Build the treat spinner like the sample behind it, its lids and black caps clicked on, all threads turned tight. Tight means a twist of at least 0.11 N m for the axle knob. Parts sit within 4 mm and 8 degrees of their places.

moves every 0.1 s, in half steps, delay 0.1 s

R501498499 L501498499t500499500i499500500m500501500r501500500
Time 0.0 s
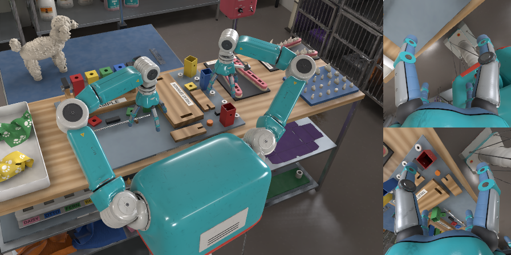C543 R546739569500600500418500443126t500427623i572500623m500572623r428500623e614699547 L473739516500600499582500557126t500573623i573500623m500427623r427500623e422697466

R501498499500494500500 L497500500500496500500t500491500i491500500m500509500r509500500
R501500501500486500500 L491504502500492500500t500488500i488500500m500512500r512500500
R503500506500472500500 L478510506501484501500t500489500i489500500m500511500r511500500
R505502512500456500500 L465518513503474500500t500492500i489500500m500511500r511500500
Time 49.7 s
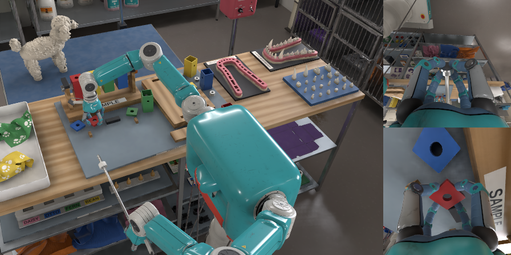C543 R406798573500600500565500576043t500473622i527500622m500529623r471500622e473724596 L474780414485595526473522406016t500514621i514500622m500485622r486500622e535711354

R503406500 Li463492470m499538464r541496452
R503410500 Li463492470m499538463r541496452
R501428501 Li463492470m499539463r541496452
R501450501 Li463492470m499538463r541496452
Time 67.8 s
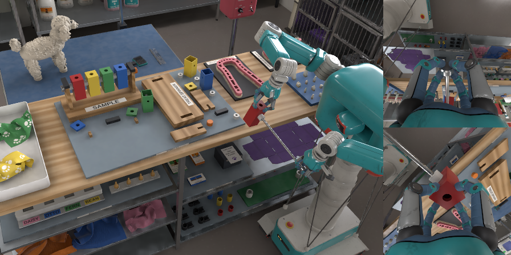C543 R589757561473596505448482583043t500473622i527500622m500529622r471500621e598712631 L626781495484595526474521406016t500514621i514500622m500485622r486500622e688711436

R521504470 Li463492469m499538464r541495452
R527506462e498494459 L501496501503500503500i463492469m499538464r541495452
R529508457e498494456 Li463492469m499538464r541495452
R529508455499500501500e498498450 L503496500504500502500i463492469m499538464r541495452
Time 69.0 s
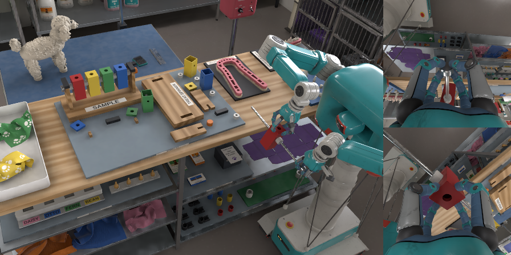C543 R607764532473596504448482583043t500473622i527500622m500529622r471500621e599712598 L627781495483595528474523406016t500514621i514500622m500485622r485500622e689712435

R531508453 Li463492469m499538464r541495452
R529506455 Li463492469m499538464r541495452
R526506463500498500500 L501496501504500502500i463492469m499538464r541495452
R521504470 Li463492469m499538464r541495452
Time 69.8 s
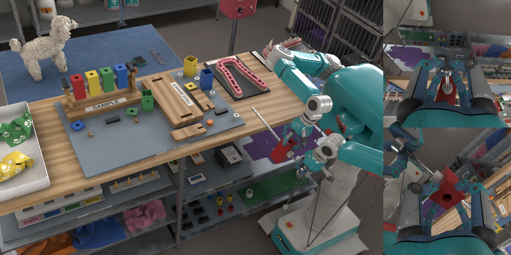C543 R615767518473596504447482583043t500473622i527500622m500529622r471500621e603713585 L627781495483594529474524406016t500514621i514500622m500485622r485500622e689712435

Li463492469m499538464r541495452
Li463492469m499538464r541495452
Rt500531482i459500472m500457471r542500472 Li463492469m499538464r541495452
R501496501t500515494i478500491m500477491r522500491 Li463492469m499538464r541495452
Rt500499500i500500501m500500501r500500501 Li463492469m499538464r541495452
Rt500498500i501500500m500501500r499500500 Li463492469m499538464r541495452
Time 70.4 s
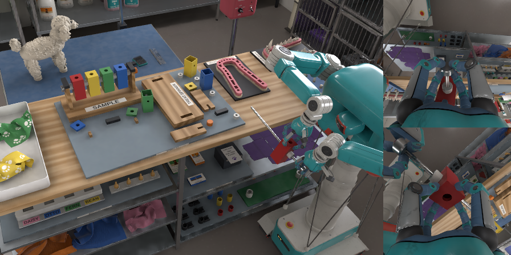C543 R615767518473596503447482583045t500472622i528500623m500530623r470500622e603713585 L627781495483594529474524406016t500514621i514500622m500485622r485500622e689712435

Rt500498500i502500500m500502500r498500500 Li463492469m499538464r541495452
Rt500497499i503500499m500503499r497500499 Li463492469m499538464r541495452
Rt500498500 Li463492469m499538464r541495452
Rt500498500r498500500 Li463492469m499538464r541495452
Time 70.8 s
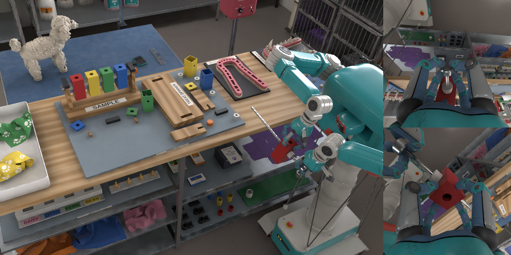C543 R615767518473596503447482583052t500468622i531500622m500533622r467500622e603713585 L627781496483594529474524406016t500514621i514500622m500485622r485500622e689712435

Rm500501500r500500501 Li463492469m499539463r541495452
Rt500499501i502500501r500500501 Li463492469m499538463r541495452
Rt500498501i503500501m500501501r499500501 Li463492469m499538463r541495452
R504492502 Li463492469m499538464r541495452
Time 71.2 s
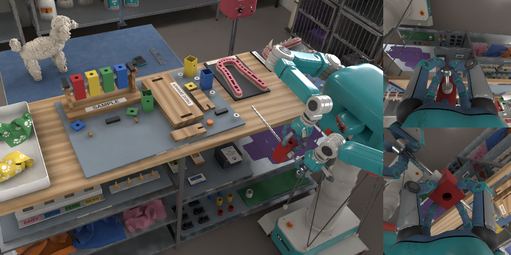C543 R615767518473596503447482583054t500467623i534500623m500534623r466500623e603713585 L627781496482594529474524406016t500514621i514500622m500485622r485500622e689712435

R506486500t500498500 Li463492469m499538463r541495452
R502474509m500501500r499500500 Li463492469m499538463r541495452
R498466521500500497500t500499500i501500500 Li463492469m499538464r541495452
R484464547499502496500 Li463492469m499538464r541495452
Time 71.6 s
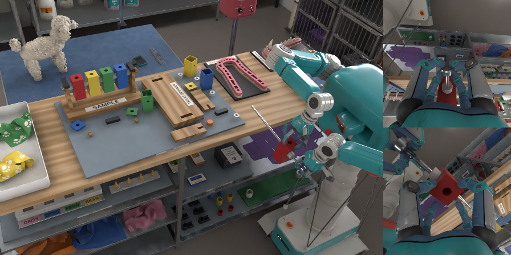C543 R615762520474597503447483583057t500465623i535500623m500535623r465500623e603711587 L627781495482594529474524406016t500514621i514500622m500485622r485500622e689712435

R465468575499502493500 Li463492469m499538463r541495452
R450474597499502490500 Li463492469m499538463r541495452
R441480613498504489500 Li463492469m499538463r541495452
R436486620498504489500e484508634 Li463492469m499538463r541495452
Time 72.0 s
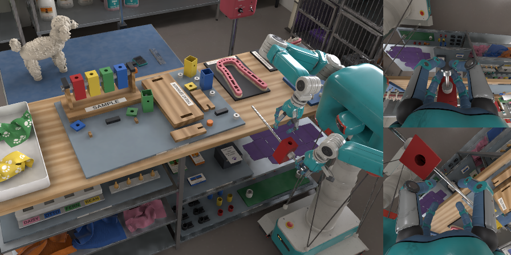C543 R605757540481598502448488584058t500465623i535500623m500536623r465500623e597711609 L627781495482594529474524406016t500514621i514500622m500485622r485500622e689712435

R433490620499504487500e496512633 Li463492470m499538464r541495453
R435496619499502487500e507518626 Li463492470m499538464r541495453
R435504619499502487500e517520620 Li463492469m499538463r541495452
R435510619501504489500 Li463492469m499538463r541495452
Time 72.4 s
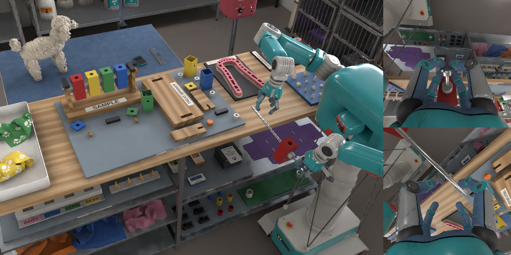C543 R590757566490600501448494585058t500465623i535500623m500536623r465500623e598714637 L627781495483594529474524406016t500514621i514500622m500485622r485500622e689712435

R435516619499504490500 Li463492469m499538463r541495452
R439524612499502490500 Li463492470m499538464r541495453
R446534601499502490500 Li463492470m499538464r541495453
R458554579500502492500 Li463492469m499538463r541495452
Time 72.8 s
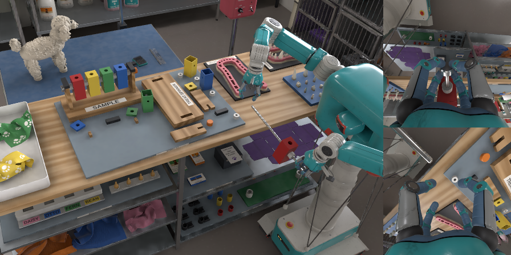C543 R576763590499600500450499587058t500465623i536500623m500536623r465500623e605720657 L627781496482594529474524406016t500514621i514500622m500485622r485500622e689712435

R473576554500502494500 Li463492469m499538463r541495452
R486596529 Li463492469m499538463r541495452
R497608511 Li463492470m499538464r541495453
R501604501e493528501 Li463492470m499538464r541495453
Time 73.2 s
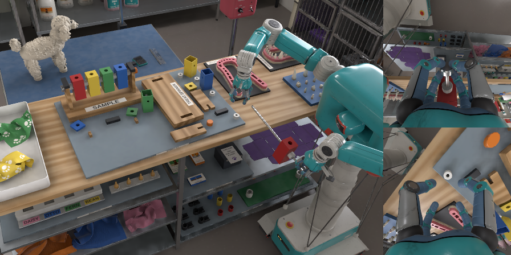C543 R572784598501600500451500587058t500465623i536500623m500536623r465500623e606727662 L627781496482594529474524406016t500514621i514500622m500485622r485500622e689712435

R504586499 Li463492469m499538463r541495452
R503558500 Li463492469m499538463r541495452
R503534500 L503496500i463492469m499538463r541495452
R503514500 Li463492470m499538464r541495453
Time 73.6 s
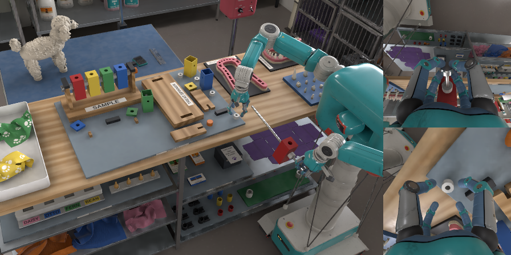C543 R573798598501600500451500587058t500465623i536500623m500536623r465500623e605731661 L627781496482594529474524406016t500514621i514500622m500485622r485500622e689712435

Li463492470m499538464r541495453
Li463492469m499538463r541495452
R501496501 Li463492469m499538463r541495452
Rt500501500i498500500m500498500r501500500 Li463492469m499538463r541495452
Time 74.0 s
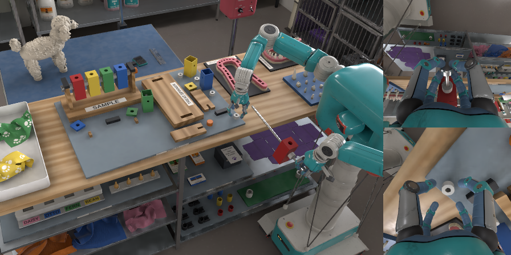C543 R573799598501600500451500587058t500465623i535500623m500536623r465500623e605731661 L627781495483594529474524406016t500514621i514500622m500485622r485500622e689712435

R500500500t500505500i495500500m500495500r505500500 Li463492470m499538464r541495453
R499506499 Li463492470m499538464r541495453
R499514499500502503500t500505500i495500500m500495500r505500500 Li463492469m499538463r541495452
R500520500t500504500i495500500m500495500r505500500 Li463492469m499539463r541495452
R500520500t500501500i498500500m500498500r501500500 Li463492469m499538463r541495452
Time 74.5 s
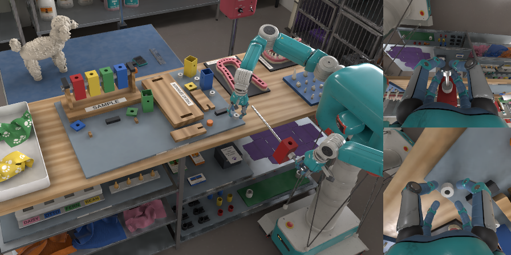C543 R572801597500600500452500587047t500470623i530500623m500530623r470500623e604732661 L627781495483594529474524406016t500514621i514500622m500485622r485500622e689712435

R500514500t500506499i491500498m500491498r509500498 Li463492469m499538463r541495452
Rt500501500i499500500m500499500r501500500 Li463492470m499538464r541495453
R503500500t500507498i490500497m500490497r510500497 Li463492470m499538464r541495453
Rt500499501i502500501m500502501r499500501 Li463492469m499538463r541495452
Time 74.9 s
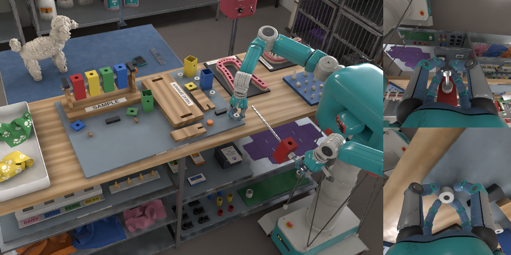C543 R572804597500600500452500588038t500474623i525500622m500525622r475500622e604733661 L627781495482594529474524406016t500514621i514500622m500485622r485500622e689712435

Rt500499501m500502501r498500501 Li463492469m499539463r541495452
Rt500499501i502500501m500502501r498500501 Li463492469m499538463r541495452
Rt500504501i496500501m500496501r503500501 Li463492469m499538463r541495452
Rt500505500m500496500 Li463492470m499538464r541495453
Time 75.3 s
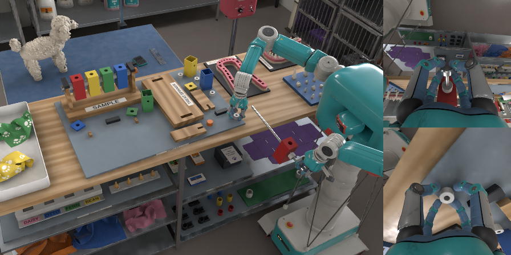C543 R572804597500600500452500587038t500474623i525500623m500525623r475500623e604733660 L627781495482594529474524406016t500514621i514500622m500485622r485500622e689712435

Rt500505500i495500500m500495500r504500500 Li463492470m499538464r541495453
Rt500506500i494500500m500495500r505500500 Li463492469m499538463r541495452
Rt500505500i494500500m500495500r505500500 Li463492469m499539463r541495452
Rt500506500i494500500m500495500r505500500 Li463492469m499538463r541495452
